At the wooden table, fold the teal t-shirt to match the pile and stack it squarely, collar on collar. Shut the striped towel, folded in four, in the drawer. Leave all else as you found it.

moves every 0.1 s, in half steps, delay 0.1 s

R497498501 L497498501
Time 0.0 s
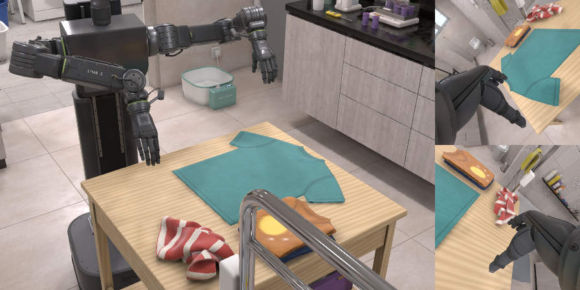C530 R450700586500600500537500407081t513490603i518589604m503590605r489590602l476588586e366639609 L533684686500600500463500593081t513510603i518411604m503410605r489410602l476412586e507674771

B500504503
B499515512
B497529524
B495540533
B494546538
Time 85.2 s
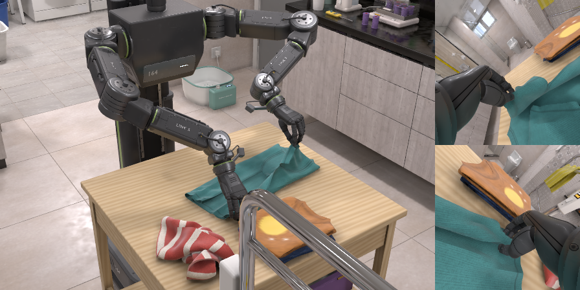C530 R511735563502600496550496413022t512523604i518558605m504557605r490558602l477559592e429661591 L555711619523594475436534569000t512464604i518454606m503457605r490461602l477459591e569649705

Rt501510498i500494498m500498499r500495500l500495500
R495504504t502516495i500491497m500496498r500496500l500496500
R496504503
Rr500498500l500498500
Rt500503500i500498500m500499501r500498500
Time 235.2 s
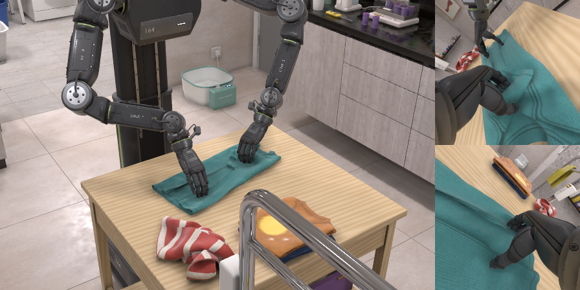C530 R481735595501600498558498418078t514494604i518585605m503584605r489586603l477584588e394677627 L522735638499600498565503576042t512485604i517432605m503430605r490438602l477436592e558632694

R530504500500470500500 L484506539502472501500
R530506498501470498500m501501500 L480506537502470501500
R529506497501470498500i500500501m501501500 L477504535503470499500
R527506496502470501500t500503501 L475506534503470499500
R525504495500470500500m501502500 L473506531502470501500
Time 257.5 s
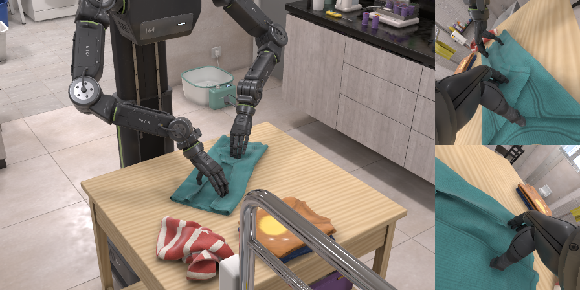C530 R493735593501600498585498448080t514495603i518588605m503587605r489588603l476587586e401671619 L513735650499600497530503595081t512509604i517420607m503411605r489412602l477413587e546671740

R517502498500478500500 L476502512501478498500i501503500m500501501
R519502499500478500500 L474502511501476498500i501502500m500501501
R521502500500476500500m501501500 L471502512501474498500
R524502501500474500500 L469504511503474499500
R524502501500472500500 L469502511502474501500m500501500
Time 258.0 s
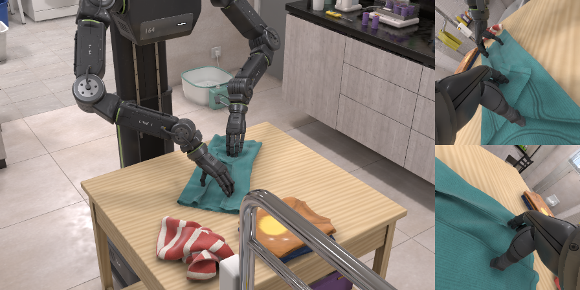C530 R497735593501600499592498461080t514495603i518588605m503587605r489588603l476587586e405668616 L508735652499600497515503599080t512509604i517421606m503412605r489412602l477413587e540676743

R526502502500472500500i500499500 L468502510502472501500
R526502502500472500500m501501501 L466502509502472501500
R527502505500470500500t499502501 L465504506501470498500
R529502506502470501500i501500500 L463504506501470498500
R528502508502470501500t500502500m500501500 L464502504503470499500i501502501
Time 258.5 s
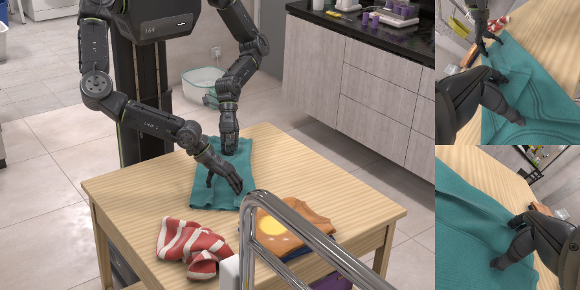C530 R501735593502600499597498478080t514494603i517587605m504587605r489588603l476587586e411665614 L503735653499600498498502600080t512509604i517421606m503412605r489412602l477413587e530681747

R529502509502470501500t500501500 L465502502502470501500i501503501
R527504509500470500500 L466502500502470501500
R527502512500470500500t500501500 L464504499502470501500i501502500
R526502511500470500500i499500500 L464504499503472499500
R525502513500472500500 L467504498503472499500i501501500
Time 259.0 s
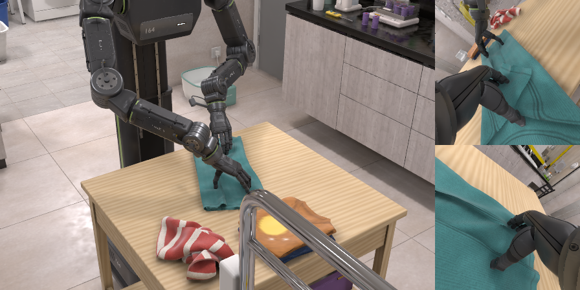C530 R507735594502600500600498498081t513494603i518587605m503587605r489588603l476587586e418663613 L496735653500600497478502597080t512509604i517422607m503412605r489412602l477413587e518687747

R523502512500472500500 L468504497502474501500
R522504514499474502500m500501500 L471502496500474500500i501501500
R522502514501476503500 L471502494502476501500
R519502515502478501500 L473502495502478501500
R516502513502478501500i501500500 L476502494502480501500
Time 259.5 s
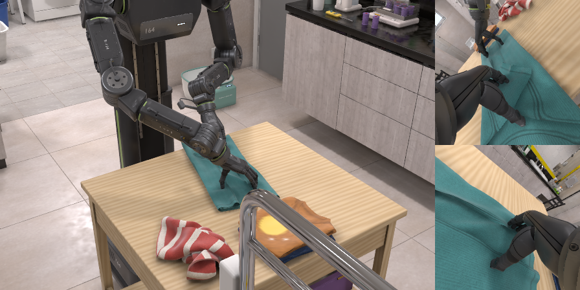C530 R512735597502600500598498518081t513494603i517587605m503588605r489588603l476587586e426663616 L489735652500600497458502591080t512509604i518421606m503412605r489412602l477413587e506690746

R516502513500480500500 L478502495502480501500i500502501
R514502512500482500500 L480502494500482500500m501501501e448506491
R511502513500484500500 L482502495500484500500e445504494
R510502512500486500500t500502501m500501501 L485504494503488499500e452502493
R509502509499488502500 L487504495502490501500i501501500m500501500
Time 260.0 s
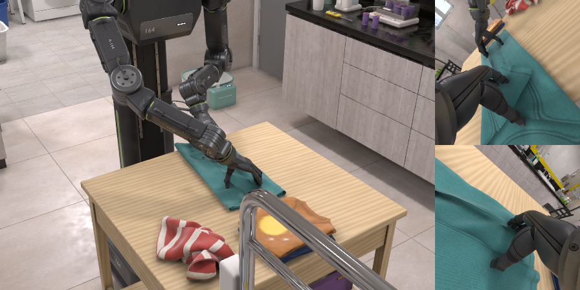C530 R515735599502600501595498531081t513494603i518588605m503588605r489588603l476587586e432662618 L486735651501600497447503585080t512509604i517421607m504412606r489412602l477413587e496692744

L490502497502492501500i501500500
Rt500502500m501501500
Rt500501500 Li501499500
R498504504500498500500
hold
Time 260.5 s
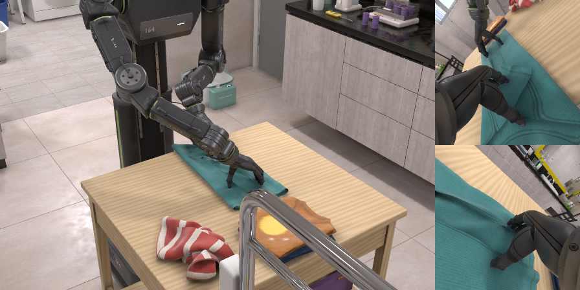C530 R517735599502600500594498535081t513494603i518588605m503588606r489588603l476587586e435662619 L484735650501600498442502582080t512509604i517421607m504412605r489412602l477413587e492692743

Li500499499
Li500498499
hold
Lm500501500
hold
Rt501501500 Li501500500
Li500501500
hold
Li500501501
Rm500500499 Li500502501
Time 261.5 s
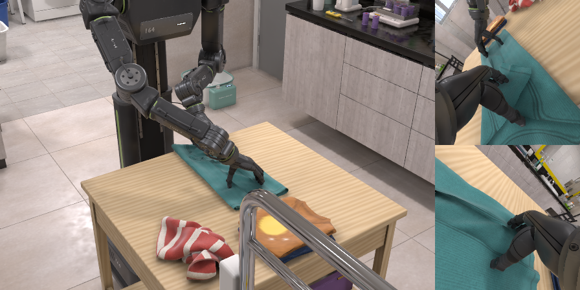C530 R517735600502600500593498536081t513494603i518588604m503588605r489588603l476587586e435662619 L484735650501600498442502582081t512509604i517420606m503412605r489412602l477413587e491692743

L499502502
Lm500502500
R499502502
Ri499499500 Li501501500
Rm500499501 Lm500501500
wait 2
Li500501500
hold
Ri500499500m500500501
Ri500498501
Ri500496501 Lm500501501
Ri500499501 Li500502501
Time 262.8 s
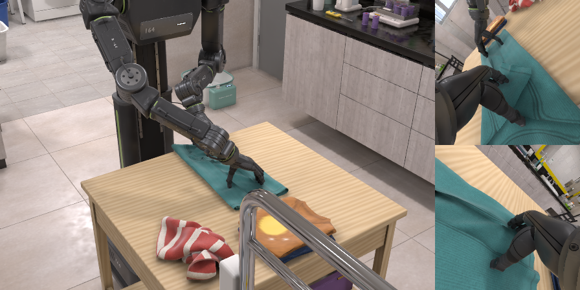C530 R517735600502600500593498536081t513494603i517587605m503588605r489588603l476587586e435662619 L484735650501600498442502582080t512509604i517420606m503413605r489412602l477413587e491692743

Ri501501500 Lm500501501
hold
Ri501501499
Li501501500
Ri500503499 Li501500500
hold
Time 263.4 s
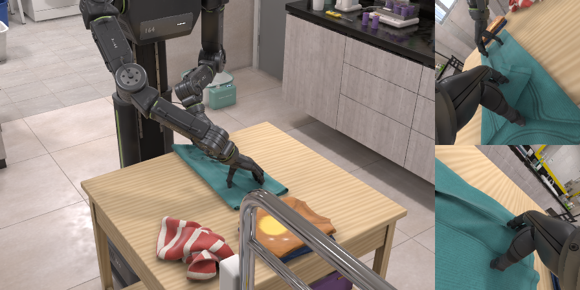C530 R517735600502600500593498536080t513494603i518585606m503588606r489588603l476587586e435662619 L484735650501600498442502582080t512509604i517421607m503412606r489412602l477413587e491692743

Ri500504499 Li501499500
hold
Ri500503499 Li500499499m500500499
Ri500501500 Li500498499
Ri500499500
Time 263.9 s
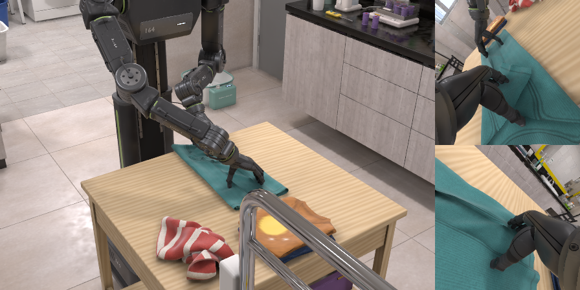C530 R517735600502600500593498536081t513494603i518589604m503588606r489588603l476587586e435662619 L484735650501600498442502582081t512509604i517420606m503412605r489412602l477413587e491692743

Lm500501500
Rm501499499
Li501500500
Lm500501501
Li500501500
Rm500500501
Li500502501
Ri500499500 Lm500501500
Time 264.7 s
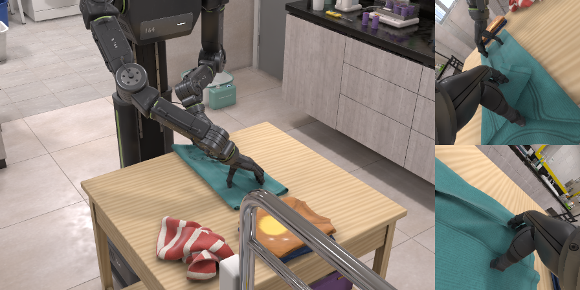C530 R517735600502600500593498536081t513494603i518588604m504588605r489588603l476587586e435662619 L484735650501600498442502582081t512509604i517419606m503412605r489412602l477413587e491692743

Ri500499501 Li500503501
hold
Li500502500
Li500501500
Rt500501500
hold
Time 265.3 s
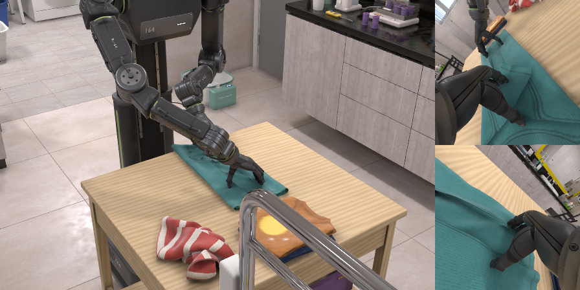C530 R517735600502600500593498536081t513494603i518587605m503588605r489588603l476587586e435662619 L484735650501600498442502582080t512509604i517420606m504412606r489412602l477413587e491692743

Rm500499501 Lm501501501
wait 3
Li501501500m500501500
hold
Ri500501500
Lm500501500
hold
Ri499500500 Li500502501
Lm500501500
Rm499500500
Li500502500
Li500501500
Ri500501500
Li500500499
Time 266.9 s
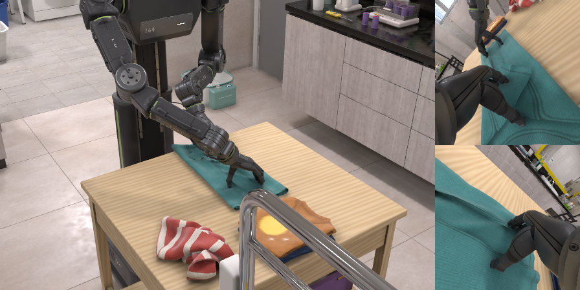C530 R517735600502600500593498536081t513494603i517587605m503588605r489588603l476587586e435662619 L484735650501600498442502582080t512509604i517420607m503412605r489412602l477413587e491692743

Ri501500500 Li500500499
Rm501500500 Li501500500
Ri501501500 Li500501501
Li500502501m500501500
hold
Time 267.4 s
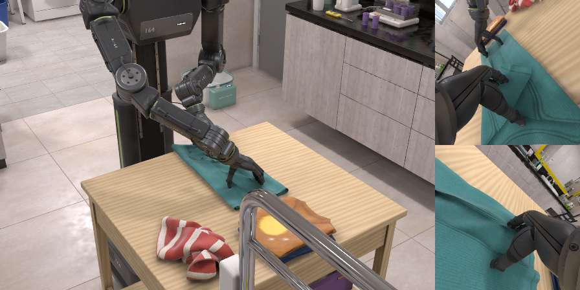C530 R517735600502600500593498536081t513494603i518587605m504588605r489588603l476587586e435662619 L484735650501600498442502582081t512509604i517420606m503412605r489412602l477413587e491692743

Li500502500
hold
Rm500499500
hold
hold
Li500502501
Li500503501
hold
hold
Ri499500500 Li500502500
hold
Li500501500
Ri500499500m499499501
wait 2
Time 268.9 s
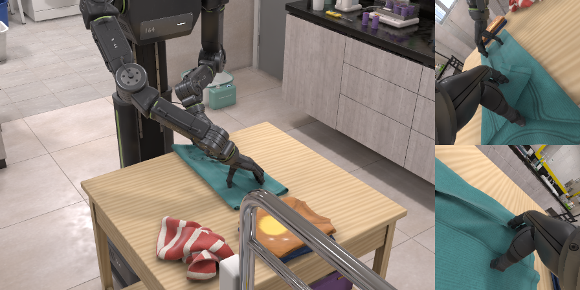C530 R517735600502600500593498536081t513494603i517587605m503588605r489588603l476587586e435662619 L484735650501600498442502582080t512509604i517420606m503413605r489412602l477413587e491692743

Li501502500m500500501
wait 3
Rm500500501
Li500503501
hold
Rm501500500 Li500504501
Lm500500499
hold
hold
Li500503500
Li500502500
hold
hold
Lm500500501
Li500503501
hold
Rm500500499
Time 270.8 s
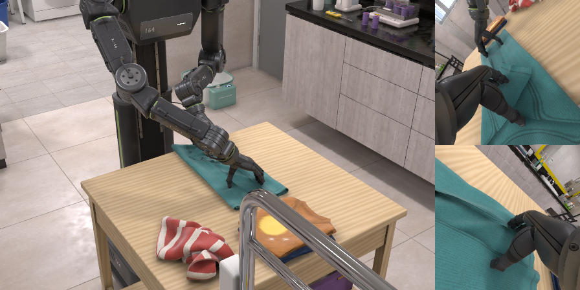C530 R517735600502600500593498536081t513494603i517587605m504588605r489588603l476587586e435662619 L484735650501600498442502582080t512509604i517421606m503412605r489412602l477413587e491692743

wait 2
Li500502500
Rm500500501 Li500501500
Ri501500500
Rt499504502i501497501m500495501r500497500l501498501 Li500501500
Rt499501501i500501500m500500501r500501500l500501500 L499504502500500500500i500499500l500499500
Rt499504502i500498501m500496501r500498500l500498501 L499504502498500499500i500501500m500500499
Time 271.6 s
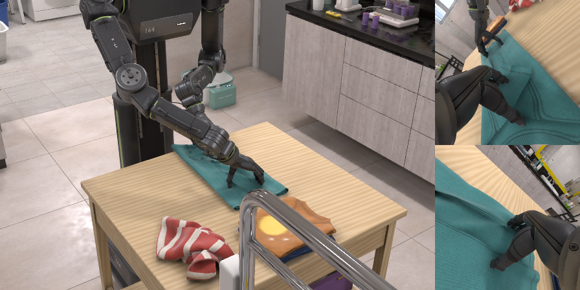C530 R517735600502600500593498536080t513494603i518586605m503587605r489586603l476586587e435662619 L484735650501600498442502582080t512509604i517421606m503412606r489412602l477413586e491692743

Rt500500499i500502499m500502501r500504499l500502499 L499504502496500498500t500501500i500499500m500498500r500499500l500499499
Ri500502499 L499504502497500496500i500498500m500498500
Rt500499499 Lt500501500r500499500
Ri500504499m500502500 L499504502498498499500i500498499
Ri500505498m500502500 L497502501498496499500
